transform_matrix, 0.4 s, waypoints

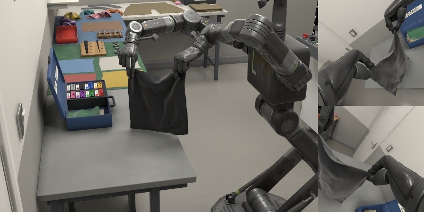R 656 -46 1130, 12 36 -92, 30 87 38, 0, tips 14 39 125, 23 47 125, 6 49 126, -10 43 56, -22 42 51. L 469 60 1141, 24 8 -97, -92 -31 -26, 0, tips 17 -39 125, 23 -49 125, 8 -49 127, -10 -43 56, -22 -42 51. Base. Camera 865 1662 1808, -17 -88 -44, -98 19 -1
right matrix: -0.945 0.303 0.123 0.656 0.327 0.873 0.362 -0.046 0.003 0.383 -0.924 1.130; gripper: 0.000; thumb: 0.014 0.039 0.125; index: 0.023 0.047 0.125; middle: 0.006 0.049 0.126; ring: -0.010 0.043 0.056; little: -0.022 0.042 0.051
left matrix: 0.320 -0.916 0.242 0.469 -0.947 -0.310 0.080 0.060 0.002 -0.255 -0.967 1.141; gripper: 0.000; thumb: 0.017 -0.039 0.125; index: 0.023 -0.049 0.125; middle: 0.008 -0.049 0.127; ring: -0.010 -0.043 0.056; little: -0.022 -0.042 0.051
base: 0.000 0.000 0.000

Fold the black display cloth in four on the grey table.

right matrix: -0.954 0.278 0.109 0.658 0.299 0.883 0.361 -0.051 0.004 0.377 -0.926 1.127; gripper: 0.001; thumb: 0.017 0.060 0.117; index: 0.021 0.039 0.121; middle: 0.005 0.037 0.120; little: -0.022 0.042 0.050
left matrix: 0.450 -0.864 0.228 0.453 -0.893 -0.435 0.114 0.000 0.001 -0.255 -0.967 1.138; thumb: 0.017 -0.059 0.117; index: 0.020 -0.039 0.121; middle: 0.005 -0.038 0.120; ring: -0.010 -0.043 0.055
